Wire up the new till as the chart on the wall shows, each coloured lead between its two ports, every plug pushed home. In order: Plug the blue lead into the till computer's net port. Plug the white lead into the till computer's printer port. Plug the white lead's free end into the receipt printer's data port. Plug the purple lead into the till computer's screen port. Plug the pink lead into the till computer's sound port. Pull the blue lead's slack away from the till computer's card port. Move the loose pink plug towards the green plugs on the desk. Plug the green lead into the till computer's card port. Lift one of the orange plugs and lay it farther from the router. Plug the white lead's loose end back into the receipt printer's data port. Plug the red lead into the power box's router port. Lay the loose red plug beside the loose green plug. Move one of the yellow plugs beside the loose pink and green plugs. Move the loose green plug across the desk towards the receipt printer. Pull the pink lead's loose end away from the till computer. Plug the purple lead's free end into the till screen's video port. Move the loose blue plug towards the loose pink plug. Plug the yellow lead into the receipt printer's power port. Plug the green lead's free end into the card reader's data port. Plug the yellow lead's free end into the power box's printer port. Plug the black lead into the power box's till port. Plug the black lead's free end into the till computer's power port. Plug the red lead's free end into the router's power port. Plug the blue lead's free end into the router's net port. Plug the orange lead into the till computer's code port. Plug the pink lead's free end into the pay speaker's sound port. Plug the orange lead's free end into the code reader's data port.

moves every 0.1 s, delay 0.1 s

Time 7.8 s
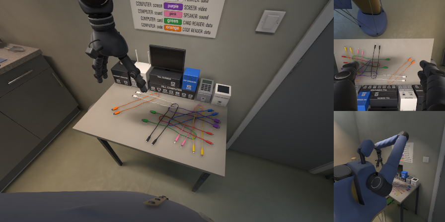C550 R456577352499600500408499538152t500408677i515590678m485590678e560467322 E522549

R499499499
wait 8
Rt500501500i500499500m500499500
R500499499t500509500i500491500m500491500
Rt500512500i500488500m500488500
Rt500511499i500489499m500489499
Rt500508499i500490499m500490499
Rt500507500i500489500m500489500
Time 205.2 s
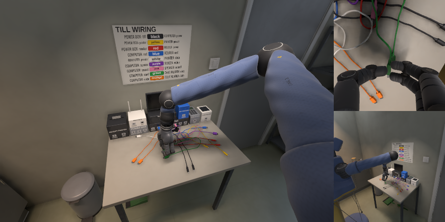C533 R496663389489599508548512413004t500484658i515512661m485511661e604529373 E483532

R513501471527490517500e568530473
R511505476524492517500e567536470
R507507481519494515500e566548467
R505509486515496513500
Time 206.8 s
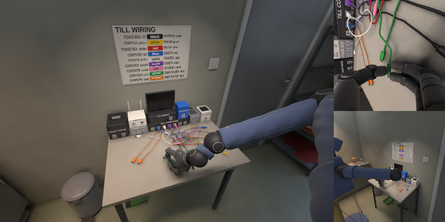C533 R502669377456574550546567442005t500484659i515512661m485511661e644561352 E483532

Rt500497500i500503500m500503500
Rt500496499i500504499m500504499
Rt500490500i500511499m500512499
Rt500493500
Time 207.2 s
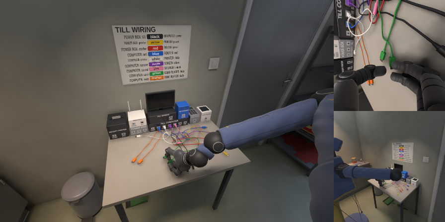C533 R502669377455574550546567442015t500479658i515517660m485516660e644561352 E483532

Rt500496500
Rm500503500
Ri500503501
Ri500503501
Ri500504501
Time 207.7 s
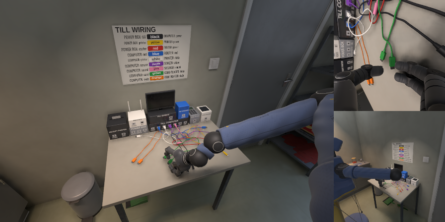C533 R502669377456574550546567442025t500475658i515522660m485523660e644561352 E483532

hold
Ri500504501
R499498499
R499495499i500504501
R499489499497499499500
R499481500492498496500i500501500e496482505
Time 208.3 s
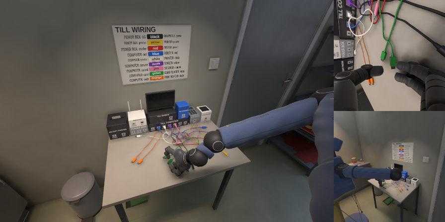C533 R502667377456575549547566441027t500475658i515526660m485524660e644559352 E483532

R499476502486498492500t500501500i500499500m500499500e487478510
R500478503480498488500t500503499i500497499m500497499e478476517
R502479505475498486500t500501500i500499500m500499500e471472520
R501480506472498485500t500502499i500498499m500498499e468479522
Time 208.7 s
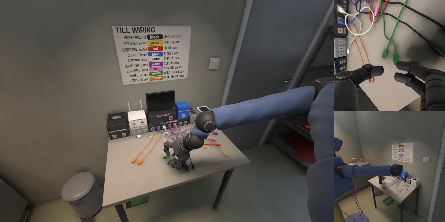C533 R503660378465590525556542429024t500477658i515524660m485522660e636549358 E483532

R501481506470498484500t500499500i500499500m500499500e459482525
R500481505473499485500t500502499i500497499m500497499e459482525
R499487502481500489500t500505498i500495498m500496498
R499492500489500494500t500500501i500499500m500500501
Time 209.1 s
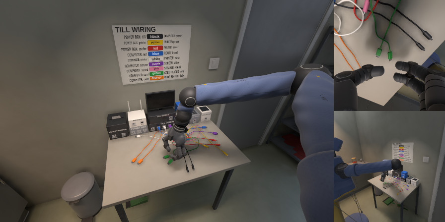C533 R504653379481598491562505422019t500479657i515521659m485520659e622543367 E483532

Rt500502500i500498500m500499500
Rt500497502i500501502m500502502
hold
Rt500498501i500501501
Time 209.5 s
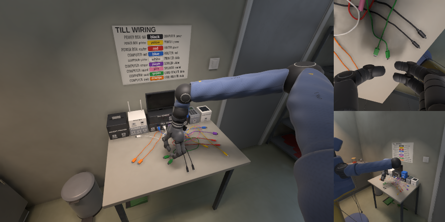C533 R504653379483598487562500422020t500478658i515521660m485520660e620542368 E483532

Rm500501500
hold
hold
R502508498503497497500
R503518496505494494500
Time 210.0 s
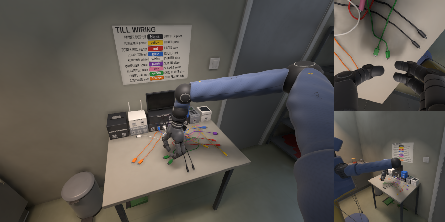C533 R504653379484598487562500422021t500477659i515521660m485521660e619542369 E483532

R504527495508491492500
R505530495509491492500e478505511
R504528495507493494500
R502521497504496496500
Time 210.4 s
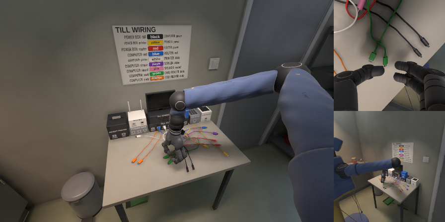C533 R506664378495600496571500430022t500477659i515521660m485521660e611543373 E483532

R500514498
R499511499
R498506501
R497503502
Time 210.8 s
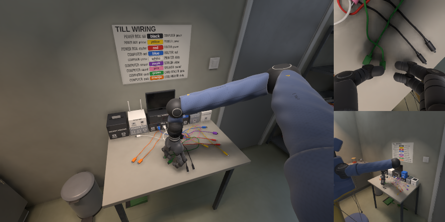C533 R507671378498600498573500431022t500477659i515521660m485521660e608546375 E483532

R496502502
R496503502
R496503501
R496503501
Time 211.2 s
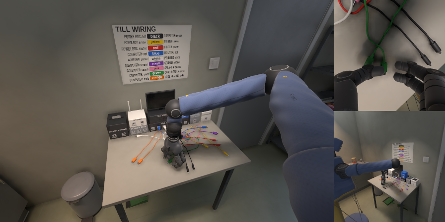C533 R505672379498600498573500431021t500477658i515521660m485521660e607547376 E483532

hold
R498500500
R499500499
hold
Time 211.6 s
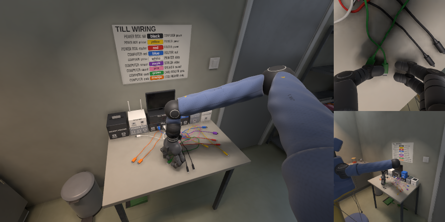C533 R504673380498600498573500431021t500477658i515521660m485521660e606548376 E483532

hold
hold
Rt500500501
hold
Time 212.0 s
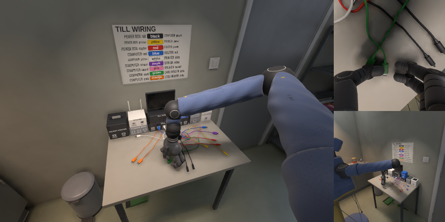C533 R505673380498600498573500431021t500477658i515521660m485521660e606548376 E483532

hold
R500496499
R500493499
R499485501498500502500
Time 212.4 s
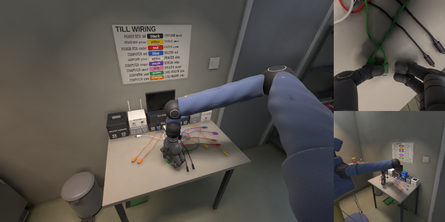C533 R505672380498600498573500431021t500477659i515521660m485521660e606547376 E483532

R498478504496500503500
R499471507493500506500e519490490
R498468509491500508500
R498473508492500507500
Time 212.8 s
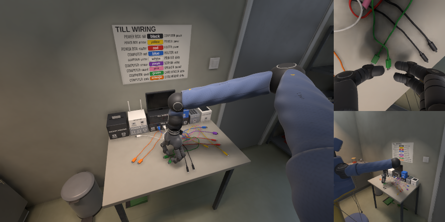C533 R504662382490599489573500431021t500477659i515521660m485521660e613544372 E483532

R499484505495501504500
R499493501
R499497500
hold
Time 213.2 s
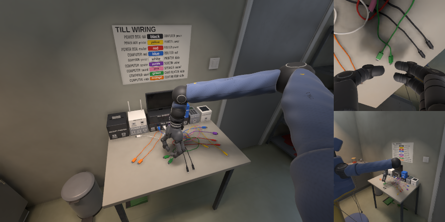C533 R504658384486598485572500431021t500477659i515521660m485521660e616543370 E483532

hold
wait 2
R499507497503497497500
R499516494507494494500
R499523493509493493500
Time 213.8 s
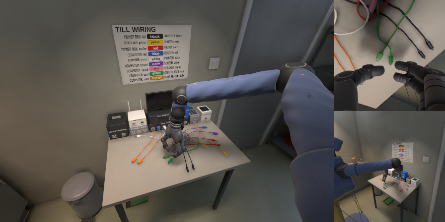C533 R504660384489599487574500433021t500477659i515521660m485521660e612543372 E483532

R499525493509493493500
R500523495506496495500e485506508
R500517497503498498500
R501511498
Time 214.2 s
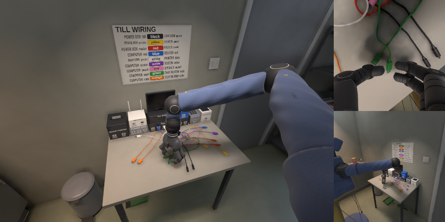C533 R504670382498600496579500439021t500477659i515521660m485521660e606546376 E483532

R503506496500498500500
R506502495500497500500
R509499493501495500500
R511498492501493500500
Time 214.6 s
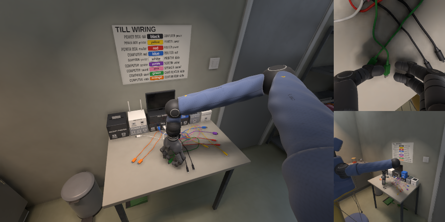C533 R506673381498600496581500441021t500477659i515521660m485521660e608547375 E483532

R512498492500493500500
R509497494500495500500
R505494496500496500500
R501487499
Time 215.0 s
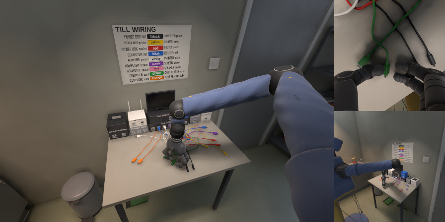C533 R510672378498600497586500449021t500477659i515521660m485521660e611546373 E483532

R499480503499498500500t500503500i500497500m500497500
R499475504496497501500t500502498i500498499m500498499
R500473503494496503500t500503499i500497499m500497500e513487492
R501478501494496503500t500501499i500499499m500499500
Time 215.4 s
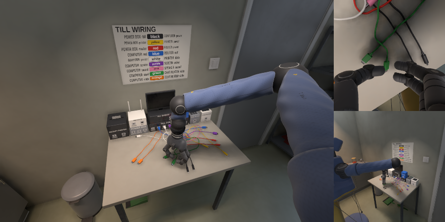C533 R511664379496600493588500453017t500479658i515519660m485519660e615542371 E483532

R500485500495496503500t500503499i500497499m500498499
R499493499t500499500i500500501m500499500
Rt500502499i500498499m500498499
R499498499t500501501i500499501m500499501
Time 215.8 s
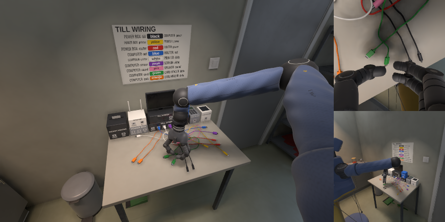C533 R511659379493599488590501457015t500481658i515518660m485517659e616540370 E483532

Rt500502500i500498500m500499500
Rt500504499i500496499m500497499
R500499499t500501500i500499500m500499500
Rt500499501m500500501
Ri500502501
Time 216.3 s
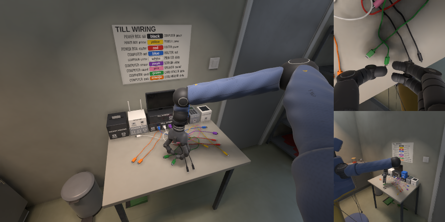C533 R511659380493599488590501457010t500483658i515515660m485516660e616540370 E483532

R499500499
R500506499500502499500
R501513498501505498500
R502519498502506498500
R502521499502506498500
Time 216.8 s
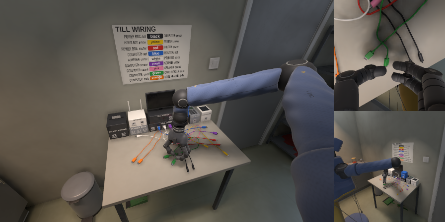C533 R511663380495599488588499452012t500482659i515517660m485516660e615543371 E483532

R501517499502504499500
R499513499501502500500
R498508499
R497505500
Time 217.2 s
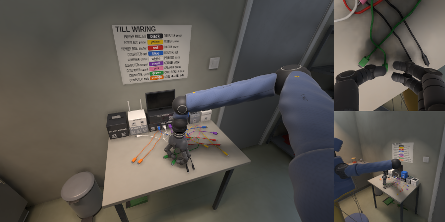C533 R512670380495599490585499448012t500482659i515517660m485516660e615547372 E483532

R496503500
R496503501
R496504501
R496503501
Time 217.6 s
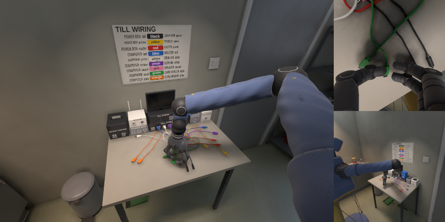C533 R510672381495599490586499448012t500482658i515517660m485516660e613548373 E483532

R497501500
R498500500
Rt500499501
hold
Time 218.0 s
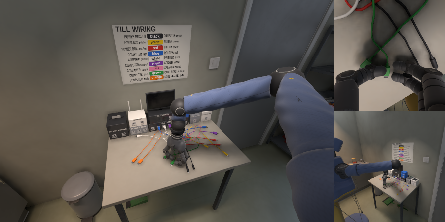C533 R509673381495599490586499448011t500483658i515517660m485516660e612548373 E483532

hold
hold
hold
hold
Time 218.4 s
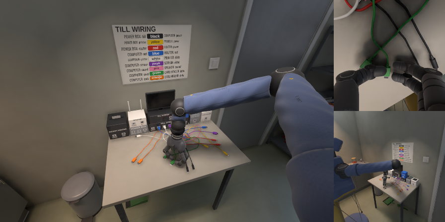C533 R509673381495599490586499448012t500482658i515517660m485516660e612548373 E483532

hold
R498499500
R496500500t500499502
R496500500
R497501500t500498502
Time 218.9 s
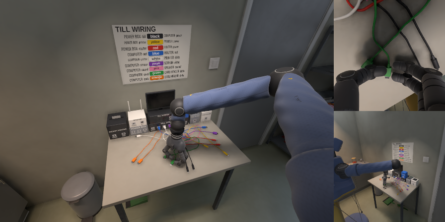C533 R509673382495599490586499448011t500483658i515517660m485516660e611548373 E483532

R498502500e498500501
R498503499
R499503499t500496503
hold
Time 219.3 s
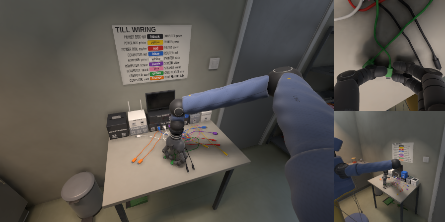C533 R508674382495599491586499448010t500484657i515517660m485516660e611548374 E483532

Rt500501503i500495500m500495500
Rt500502502
Ri500495500m500499500
Rt500502502i500495500
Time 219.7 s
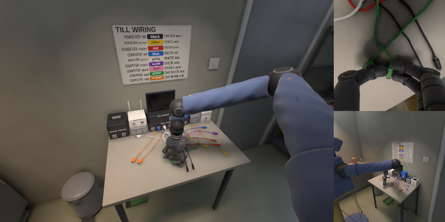C533 R508674382495599491586500448005t500487657i515512660m485516662e611548374 E483532

Ri500495500
Rt500501502i500499500
Rt500502502
Ri500500499
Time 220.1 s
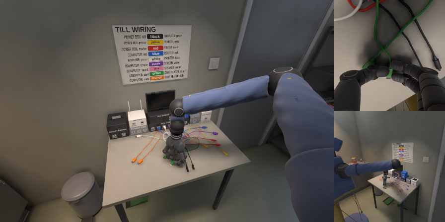C533 R508674382495599491586500448002t500490657i515512661m485516661e611548374 E483532

Rt500502502
Rt500497502m500498499
Rt500498501i500497499m500497498
Rt500499500i500496498m500495497
Rt500501500i500495498m500495497
Ri500496498
hold
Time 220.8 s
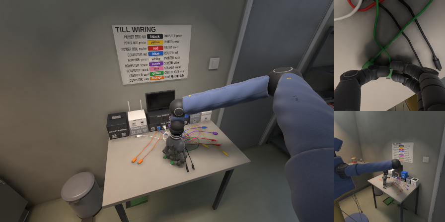C533 R508674382495599491586500448000t500491656i515510659m485515660e611548374 E483532

hold
R498502499
R497502500t500497502i500500499m500498499
R497502500t500492503i500505501m500502500
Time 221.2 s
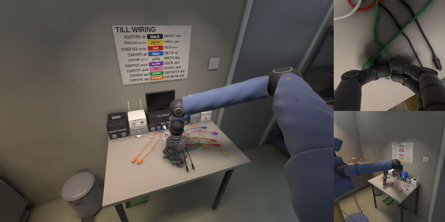C533 R508674382495599490586500448000t500492655i515509658m485514659e610548374 E483532

R497503500t500488504i500509502m500504501
Rt500488505i500509502m500505501
Rt500488506m500503501
Rt500489506i500502500
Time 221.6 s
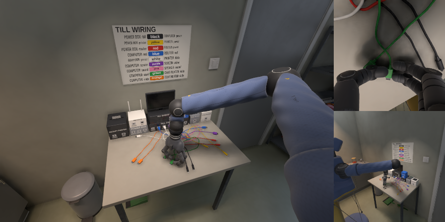C533 R507675383495599491586500448010t500485655i515518660m485518660e610549374 E483532

R499502499t500489506
Rt500489507
Rt500491507
Rt500496504
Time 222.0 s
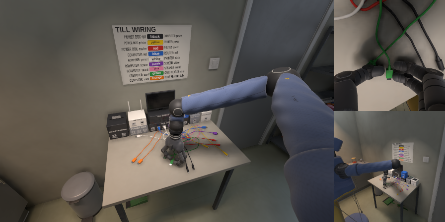C533 R507675383494599491586500448018t500477659i515518660m485518660e610549374 E483532

Rt500497504
Rt500498503
Rt500499502
Rt500499502
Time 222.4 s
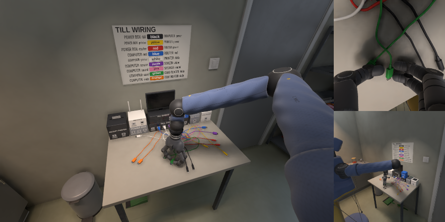C533 R507675383494599491586501448018t500478660i515518660m485518660e610549374 E483532

Rt500499502
Rt500500501
hold
hold
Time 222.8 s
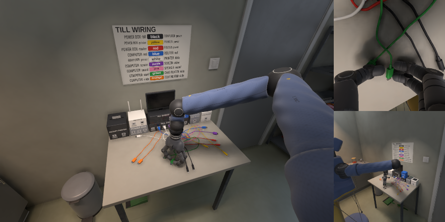C533 R507675383494599491586501448017t500479660i515518660m485518660e610549374 E483532

Rt500500501
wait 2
Rt500499500
hold
Rt500499500
hold
R500500499t500500501
R500497498
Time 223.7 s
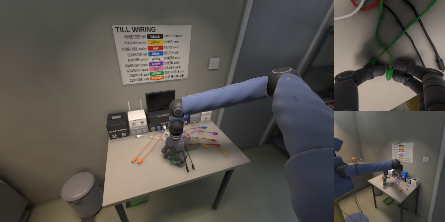C533 R507675383494599491586500448016t500480659i515518660m485518660e610549374 E483532

R501493498
R501489498t500500499
R502487498500501499500t500502499m500499500
R504491496500502500500i500499500
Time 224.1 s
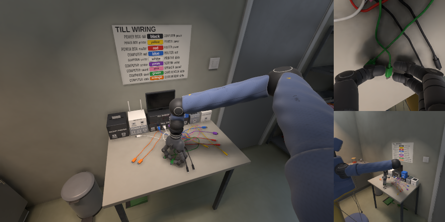C533 R508672382495599491585500448016t500480659i515518660m485518660e611547373 E483532

R506497495500502500500t500501500
R505501496500502500500t500502499i500498499m500498499
R503503498t500500499i500499500m500499500
R500504499t500501500
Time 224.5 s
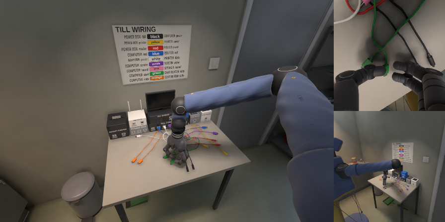C533 R510671381494599491584500446013t500482658i515517660m485517660e613547372 E483532

R498504500
R497504500
R496503501
R495502502
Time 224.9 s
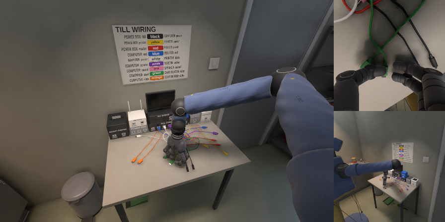C533 R509673381495599491584499446012t500482658i515517660m485516660e612549373 E483532

R495502502t500499501
R495502501
R496502501t500497502
R496502502t500496503
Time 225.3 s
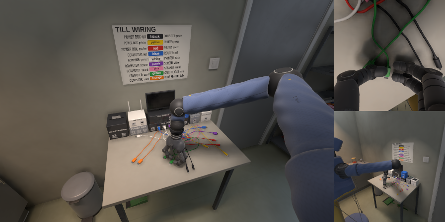C533 R508674383494599491584500446010t500485657i515517660m485516660e611549374 E483532

R495502502
R495502501t500495504
R496503500t500494505
R497504500t500494505
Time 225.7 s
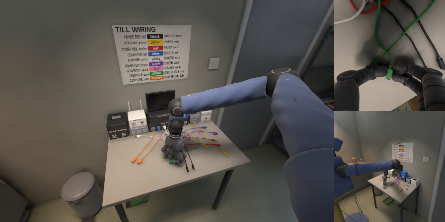C533 R506674384494599491584500446011t500484656i515517660m485517660e609549375 E483532

hold
R499504499
hold
Rt500495504
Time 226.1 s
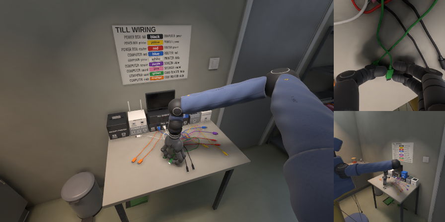C533 R506675384494599491584501446011t500483658i515517660m485517660e609550375 E483532

hold
hold
R499502499
R499501499t500496503i500496500
Rt500498501i500495500
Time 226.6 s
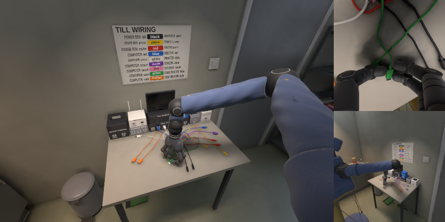C533 R506674384494599491584501446011t500483658i515516660m485517660e609549375 E483532

Rt500499501
Ri500495500
Ri500495500
Rt500499501i500499500
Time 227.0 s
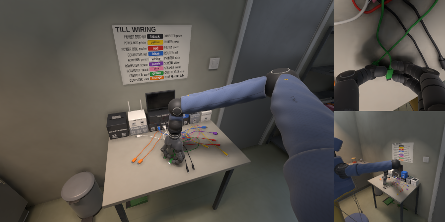C533 R506675384494599491584500446008t500483657i515511661m485517660e609549375 E483532

Rt500501500i500499499m500497499
Rt500502500i500498498m500496499
hold
Rt500502500
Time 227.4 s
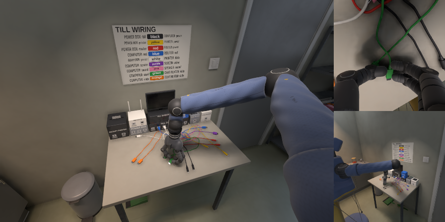C533 R506675384494599491584500446008t500484657i515511660m485517660e609549375 E483532

hold
Rt500503499i500497498m500496498
hold
Rt500504499i500496498m500495498
R500498498m500494498e499497500
R500495499500501499500t500505498
R503488502500505499500t500506497i500495497m500494497
